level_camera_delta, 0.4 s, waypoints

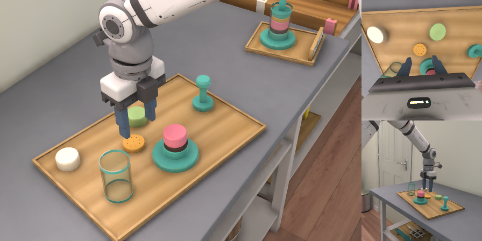R -90 600 666, 0 100 0, 68 0 73, 55. Camera 675, -1 67 74, 100 1 0

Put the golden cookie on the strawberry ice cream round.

R488528505500500501500
